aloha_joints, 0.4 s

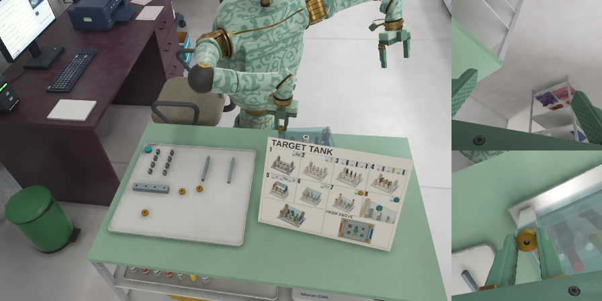R joints 117 35 -114 123 121 -85 152, 392 -136 115, 0 -1 -100, 70 72 -1, 22. L joints 135 85 -110 127 119 -102 74, 428 378 231, 38 0 -92, 0 100 0, 110. Torso joints 308. Base. Camera 1189 -738 1056, -62 28 -73, 49 87 -8
[2.357, 1.480, -1.924, 2.221, 2.074, -1.772, 1.292, 1.00, 2.046, 0.619, -1.990, 2.145, 2.119, -1.492, 2.652, 0.20, 0.308, 0.000, 0.000, 0.000]

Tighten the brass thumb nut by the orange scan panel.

[2.357, 1.480, -1.924, 2.221, 2.074, -1.772, 1.293, 1.00, 2.045, 0.623, -1.990, 2.144, 2.118, -1.493, 2.645, 0.32, 0.308, 0.000, 0.000, 0.000]
